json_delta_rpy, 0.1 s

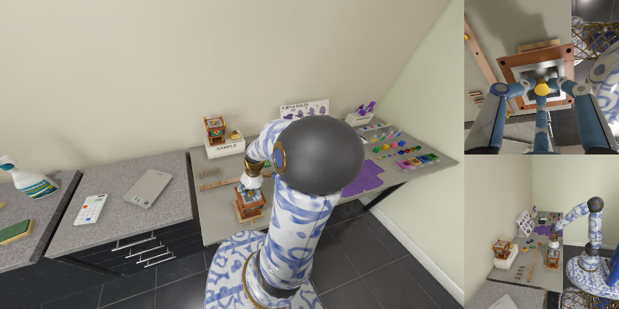R 354 -48 151, -1 0 -100, -77 63 1, 20, tips 0 -19 146, 16 10 146, -14 7 146. Base. Camera 19 129 759, 68 -19 -70, -27 -96 0

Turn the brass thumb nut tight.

{"arm": {"position": {"x": 0.0, "y": -0.4, "z": 0.1}, "rotation": {"roll": 0.2, "pitch": 0.0, "yaw": -8.8}, "grip": 0.04}}
